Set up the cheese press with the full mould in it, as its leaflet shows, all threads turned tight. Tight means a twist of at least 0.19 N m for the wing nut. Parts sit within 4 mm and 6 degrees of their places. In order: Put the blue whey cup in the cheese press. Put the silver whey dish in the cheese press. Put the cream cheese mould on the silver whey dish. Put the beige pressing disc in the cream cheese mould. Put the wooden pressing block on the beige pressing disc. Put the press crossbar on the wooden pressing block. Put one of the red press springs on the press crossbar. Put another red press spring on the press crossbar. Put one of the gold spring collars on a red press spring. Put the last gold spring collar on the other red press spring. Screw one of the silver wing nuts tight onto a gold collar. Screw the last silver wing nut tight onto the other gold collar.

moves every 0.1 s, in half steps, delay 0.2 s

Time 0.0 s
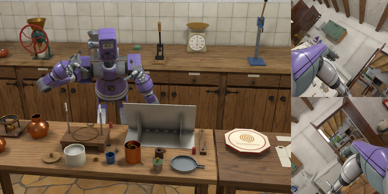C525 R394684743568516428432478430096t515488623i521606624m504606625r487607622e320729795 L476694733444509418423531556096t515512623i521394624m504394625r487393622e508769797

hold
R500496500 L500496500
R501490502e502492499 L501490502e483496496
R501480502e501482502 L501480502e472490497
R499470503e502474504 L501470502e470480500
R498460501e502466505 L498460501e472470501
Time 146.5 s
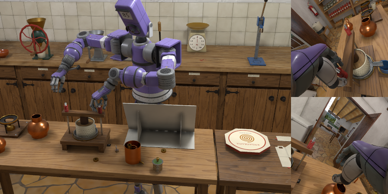C525 R362707723487589456469454417033t515523625i524570626m506570625r490540566e390659836 L431715677498600501592501538034t515479624i524430626m507429626r490459562e524662655

L500456500r500500501
L500452500
L500460500
hold
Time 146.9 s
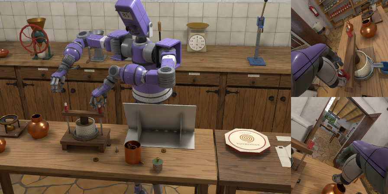C525 R362707723487589456469454417033t515523625i524570626m506570625r490540566e390659836 L431710677498600501592501538033t515477624i524429626m507429626r490460566e524660655

L500494500
hold
hold
Li499499500
Lt500507501i499491501m499507497
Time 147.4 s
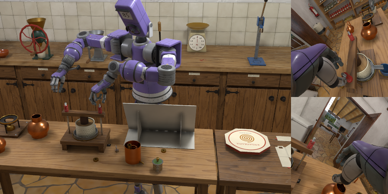C525 R362707723487589456469454417033t515523625i524570626m506570625r490540566e390659836 L431704677498600501592501538033t515477624i524429626m507429626r490460566e524657655

Lt500519502i496478502m498522479
Lt500529500i496470499m499525463
Lt500528497i494475496m501517460
Li494487496m501505471
Li496495498m501502485
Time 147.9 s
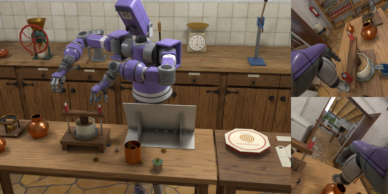C525 R362707723487589456469454417033t515523625i524570626m506570625r490540566e390659836 L431704677498600501592501538056t515499626i520403627m505454597r490460566e524657655

Lm500501493
Lt500501500
Lm500500499
hold
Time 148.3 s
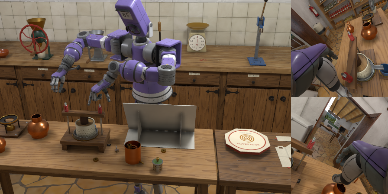C525 R362707723487589456469454417033t515523625i524570626m506570625r490540566e390659836 L431704677498600501592501538071t515512623i515395624m506457575r490460566e524657655

hold
L514506487500508500500t500490501i499505501
L531514471500514500500t500485501i499510501
L552526453500522500500t500485499i500511501e576508500
L567532443500530500500t500488493i500512496
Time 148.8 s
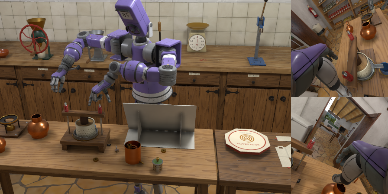C525 R362707723487589456469454417033t515523625i524570626m506570625r490540566e390659836 L433705675498600501594501535065t515507624i515398625m506457574r490460566e526657655

L578538438500534500500t500488486i500513489
L581542441500536500500t501490485i501514483
L584548448500536500500t500495491i501511487
L587552455500536500500t501495495i501503493
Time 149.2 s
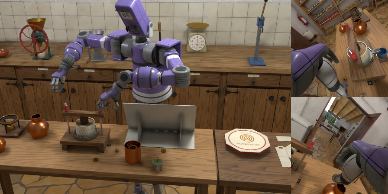C525 R362707723487589456469454417033t515523625i524570626m506570625r490540566e390659836 L447712664498600501599501514037t515488615i515416618m506457574r490460566e543660656

L587556464499536498500t500499499i500499500
L590562472499538498500t500495498i500503499m500500499r500500499
L589564485499538498500t500500499i500502499m500500499r499500500
L592566490498538501500t500496498i500501499r499500500
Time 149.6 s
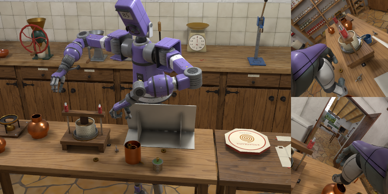C525 R362707723487589456469454417033t515523625i524570626m506570625r490540566e390659836 L465723655499600501599501489029t516483608i516422609m506457574r490460566e560664661

L589564494498536501500t500500499i500499500m500500501r500500501
L590566496497536499500i500501500m500500501e533506521
L589564498499536498500i500501500
L590564500499538498500
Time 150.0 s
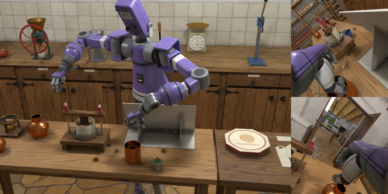C525 R362707723487589456469454417033t515523625i524570626m506570625r490540566e390659836 L484737653499600501593501464025t516481606i516424608m506457574r490460566e570668666

L590564502499538498500
L589564503498536501500
L584564503498534501500
L576566504499530498500
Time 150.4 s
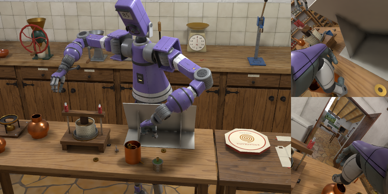C525 R362707723487589456469454417033t515523625i524570626m506570625r490540566e390659836 L503750653500600501581501441026t516482606i516425608m506457575r490460566e575669670

L551556506499518498500
L532546508
L515526504
hold
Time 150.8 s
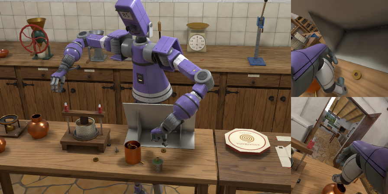C525 R362707723487589456469454416033t515523625i524570626m506570625r490540566e390659836 L516763654500600500569500428026t516482606i516425608m506457575r490460566e577673671

hold
hold
L504514505
L508530509
L514546511
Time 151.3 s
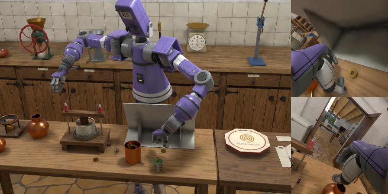C525 R362707723487589456469454417033t515523625i524570626m506570625r490540566e390659836 L517765654500600500569500428026t516482606i516425608m506457575r490460566e577673672

L515552513e489516496
L514548511
L509534507t500498500i500503500
L505520507t501496500i501505500
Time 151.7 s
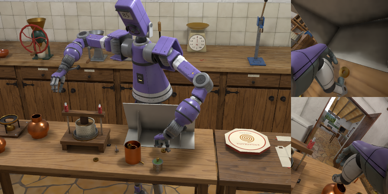C525 R362707723487589456469455416033t515523625i524570626m506570625r490540566e390659836 L520774657500600500569500428026t516482606i516425608m506457575r490460566e575676671

L502510504
L500504500t501497500i501505500
Li500505500
Lt500499500
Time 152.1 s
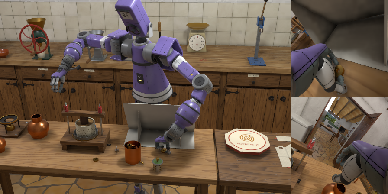C525 R362707723487589456469454417033t515523625i524570626m506570625r490540566e390659836 L521778658500600500569500428020t517478606i517429607m506457575r490460566e574678671

Lt500497500i500504500
Lt500496500i500504500
Li500504501
Lt500499500i500501500m500500499r500500499
L502498499t501496498i501504498m500500497r500500497
L502484499t500493498i501506497
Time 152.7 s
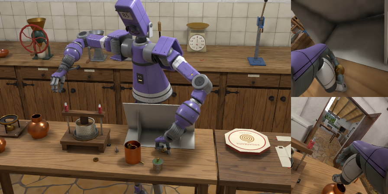C525 R362707723487589456469454417033t515523625i524570626m506570625r490540566e390659836 L521778658500600500569500428014t517475607i517435608m506457574r490460566e574679671

L500466500i501507497m500500497r500500497
L498450501t500493498i501509497m500500497r500500497
L500450500m500500497
L500466500m500500497r500500497
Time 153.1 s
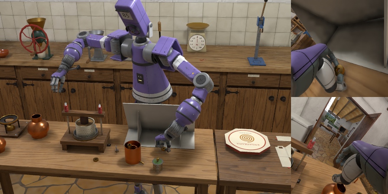C525 R362707723487589456469454417033t515523625i524570626m506570625r490540566e390659836 L521774658500600500569500428014t517474607i517434608m506457571r490460563e576677672

hold
L500498500t501492497m500500497r500499497
hold
L498496501m500500497r500499497
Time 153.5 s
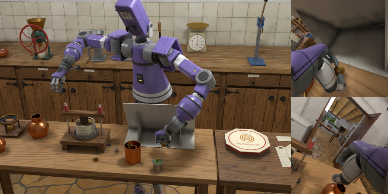C525 R362707723487589456469454417033t515523625i524570626m506570625r490540566e390659836 L521768658500600500569500428013t517474607i517434608m506456568r490460560e579673673

L494482501
L486464497500498500500i502509496m500499498r500499498
L466444497500488500500
L445434498500476500500
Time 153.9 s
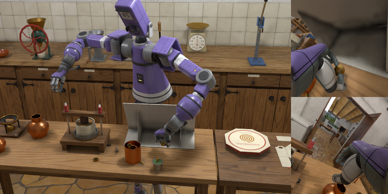C525 R362707723487589456469454417033t515523625i524570626m506570625r490540566e390659836 L520765658500600500569500428013t518474607i517434608m506456564r490458557e579673673

L429426496500468500500
L423426494501466502500
L420428496501466502500
L418428497501466502500
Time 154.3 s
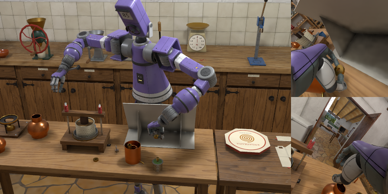C525 R362707723487589456469454417033t515523625i524570626m506570625r490540566e390659836 L509752657500600500581500441014t518474607i518434608m506455564r490458556e581669674

L417430499500466500500e479486483
L417430499500466500500
L415430500500464500500
L417436504501466502500
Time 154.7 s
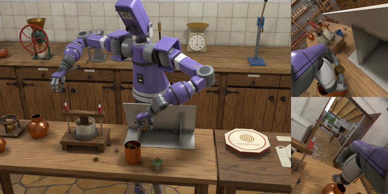C525 R362707723487589456469454417033t515523625i524570626m506570625r490540566e390659836 L492737656500600499593500462014t518474607i518434608m506455564r490458556e578667672

L415434506501466502500
L414436509501464502500
L412438514500464500500
L411442521500466500500e430482465
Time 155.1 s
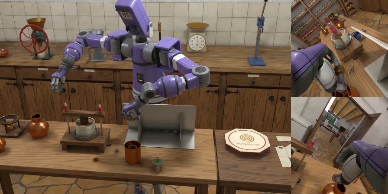C525 R362707723487589456469455416033t515523625i524570626m506570625r490540566e390659836 L474723657500600499599500486014t518474607i518434608m506455564r490458556e571665666

L410444528501466502500e422480466
L413450536501466502500e415482470
L410454544500464500500e403484473
L411462552500464500500e393484479
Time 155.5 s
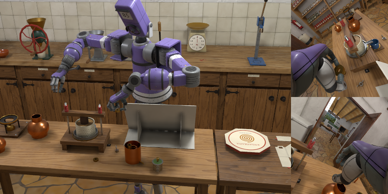C525 R362707723487589456469455416033t515523625i524570626m506570625r490540566e390659836 L456711662500600499599500510014t518474607i518434608m506455564r490458556e557662659

L416470552501468502500e392484488
L423480549501474502500
L446502537500484500500
L468516523
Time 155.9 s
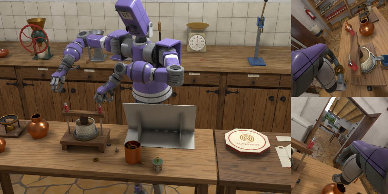C525 R362707723487589456469455416033t515523625i524570626m506570625r490540566e390659836 L436704673500600499594500535014t518474607i518434608m506455564r490458556e530658655

L488518507500498500500
hold
hold
L501500502
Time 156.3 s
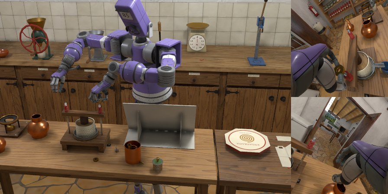C525 R362707723487589456469455416033t515523625i524570626m506570625r490540566e390659836 L432706676500600499592500538014t518474607i518434608m506455564r490458556e524659655

hold
L500506500
L500510500
L500514500
L500512500
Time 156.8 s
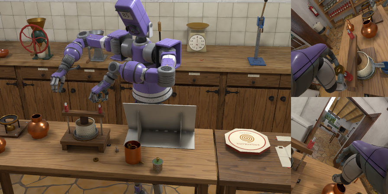C525 R362707723487589456469454417033t515523625i524570626m506570625r490540566e390659836 L432706676500600499593501538014t518474607i518434608m506455564r490458556e524659655

L500512500
L500510500
L500510500
L500508500
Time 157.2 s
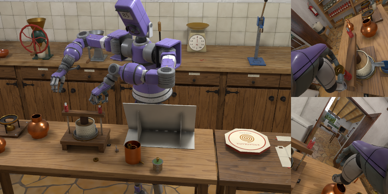C525 R362707723487589456469454417033t515523625i524570626m506570625r490540566e390659836 L432709676500600499593501538014t518474607i518434608m506455564r490458556e524661655

L500504500498500501500
hold
Lt499493497m500499499r500499500
hold
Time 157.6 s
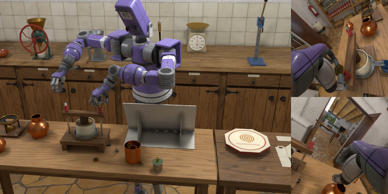C525 R362707723487589456469454417033t515523625i524570626m506570625r490540566e390659836 L432711676500600499593501538014t518474607i518434608m506455564r490458556e524662655

L500502500
L500510500
L500518500t500495498i501507497
L500516500t500498499i500503499
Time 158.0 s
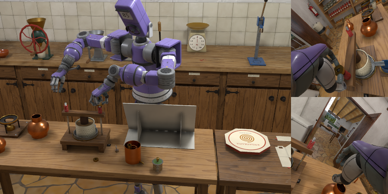C525 R362707723487589456469454417033t515523625i524570626m506570625r490540566e390659836 L432711676500600498593501538014t517474607i518434608m506455563r490457556e524662655

L500510500t500501500i500499500
Lt500502500
Lt500503500i500498500
Lt500503500i500498500
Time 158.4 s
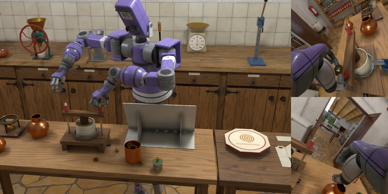C525 R362707723487589456469454417033t515523625i524570626m506570625r490540566e390659836 L432714676500600498593501538015t517474607i518434608m506455563r490457556e524664655

Lt499506500i499493500m500501502r500501502
Li499493499m500501505r500501505
Lt500503499i499495499m500500506r500503507
Lm500500506r500502507
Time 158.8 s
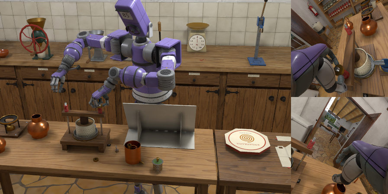C525 R362707723487589456469454417033t515523625i524570626m506570625r490540566e390659836 L432714676500600498593501538021t517478607i518430608m506455563r490457556e524664655

L500490500m500500506r500501505
L500472500m500501505r500500503
L503460488
L507462462e523474499
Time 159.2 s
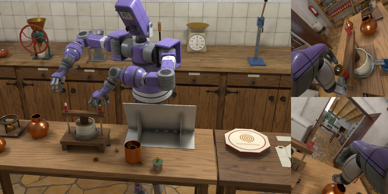C525 R362707723487589456469455416033t515523625i524570626m506570625r490540566e390659836 L432713676500600498593501538026t517481606i517425608m506456571r490460564e524663655

L512480433m500500501e534482498
L515516415502500499500
L513552414
L507574425
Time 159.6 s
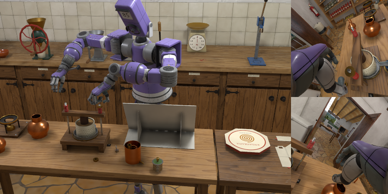C525 R362706723487589456469454417033t515523625i524570626m506570625r490540566e390659836 L433706669499600498593501538025t517481606i517425608m506456574r490460566e528659655

L498592440i500499500
L493598453
L491600458e485542505
L488600457e479540507
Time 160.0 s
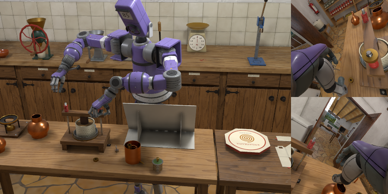C525 R362707723487589456469455416033t515523625i524570626m506570625r490540566e390659836 L434720654500600500593500538025t517481606i517425608m506456574r490460566e532666655

L486596452e472540510
L483596446501500502500e464542512
L481594447
L483590455
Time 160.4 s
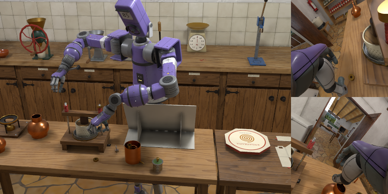C525 R362707723487589456469454417033t515523625i524570626m506570625r490540566e390659836 L432740644500600499593500538026t517481606i517424608m506456574r490460566e528675657

L486580467
L488566483
L492542497
hold
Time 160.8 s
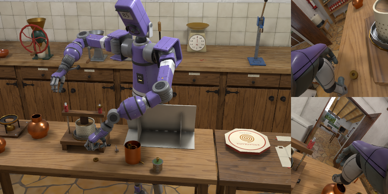C525 R362707723487589456469455416033t515523625i524570626m506570625r490540566e390659836 L429759635500600500593500538026t517481606i517424608m506456574r490460566e519684660

L500506500
hold
hold
L498514505
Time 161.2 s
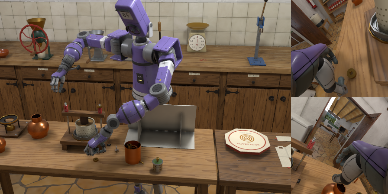C525 R362707723487589456469454417033t515523625i524570626m506570625r490540566e390659836 L428765635499600500593501538026t517481606i517424608m506456574r490460566e516687662

L496530511
L494546516
L492552517
L493548514
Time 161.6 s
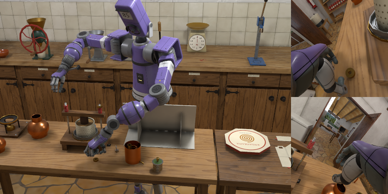C525 R362707723487589456469454417033t515523625i524570626m506570625r490540566e390659836 L427768635499600500593501538026t517481606i517424608m506456574r490460566e515689663

L494536511t500498500i500503500
L499522507t500496500i500505500
L499510503i500505500
Li500505500
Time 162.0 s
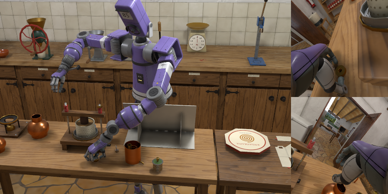C525 R362707723487589456469455416033t515523625i524570626m506570625r490540566e390659836 L426777638499600500593501538025t517481606i517425608m506456574r490460566e512694666

Lt500498500i500505500
Li500505500
Lt501497500i501505500
Lt501497500i501504500
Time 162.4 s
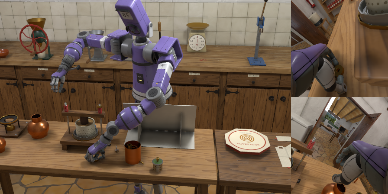C525 R362707723487589456469454417033t515523625i524570626m506570625r490540566e390659836 L426778639499600500593501538018t517477606i517431607m506456574r490460566e511695667

Lt500499500i500501500
Lt500497499i500503499m500500498r500500499
L500500500t500494498i501506497m500500497r500500497
L500484500t500494498i501507497m500500497e502484490
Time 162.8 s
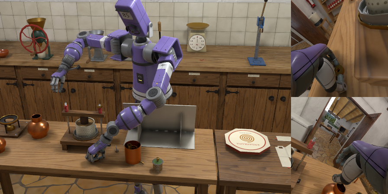C525 R362707723487589456469454417033t515523625i524570626m506570625r490540566e390659836 L426778639499600500593501538015t517476606i518434608m506456574r490460566e511695667

L500466500t500493498i501509497m500500497r500500497
L499448498500500500500m500500497r500500497
L501448502m500500497
L500464500m500500497r500500497
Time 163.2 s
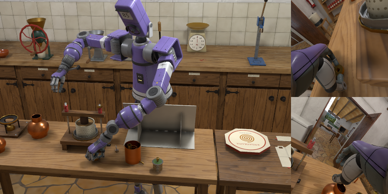C525 R362707723487589456469454417033t515523625i524570626m506570625r490540566e390659836 L426775639499600500593501538014t517474606i517434608m506456571r490460563e512692665

hold
Lm500500497r500499497
hold
L500496500i502509496m500500497r500499498
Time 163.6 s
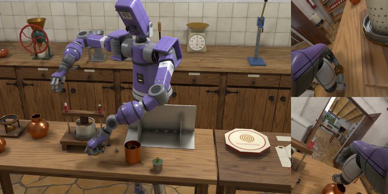C525 R362707723487589456469454417033t515523625i524570626m506570625r490540566e390659836 L426768639500600500593500538014t517474607i517434608m506456567r490460559e515689663

L500480500
L500458500
L498430496500506500500m500499499r500499499
L501408493500512500500
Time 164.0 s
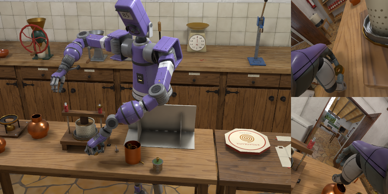C525 R362707723487589456469454416033t515523625i524570626m506570625r490540566e390659836 L426766639500600500593500538014t517474607i518434608m506456564r490458557e515688662

L501394487500516500500e519440479
L500394480500516500500e514442481
L492392482500516500500e503446488
L483396490502518499500e492454492
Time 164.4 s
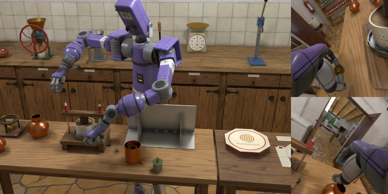C525 R362707723487589456469454417033t515523625i524570626m506570625r490540566e390659836 L426749637499600500595501531014t517474607i518434608m506455563r490457556e519679659

L463406516500518500500e475458498
L447424543500518500500
L436436563500516500500
L433448571500516500500
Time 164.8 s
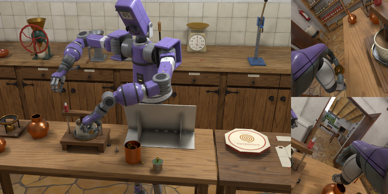C525 R362707723487589456469455416033t515523625i524570626m506570625r490540566e390659836 L422728636499600500598501519014t517474607i518434608m506455563r490457556e518669657

L432456573500516500500
L431456576501516502500e440478517
L433458577501516502500e439476520
L433460582501516502500e437478525
